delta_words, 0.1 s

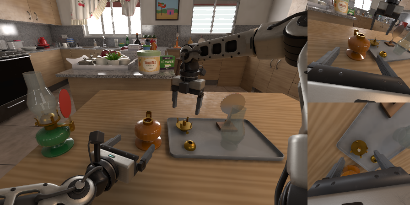R 128 264 514, 0 100 0, 81 0 -59, 88. L -61 303 348, 38 18 91, 92 0 -39, 110. Base. Head -38 25. Camera 1177, 0 42 91, 100 0 0

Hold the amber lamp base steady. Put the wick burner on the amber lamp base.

L right 2 away 7 tipaway 0 B500500500
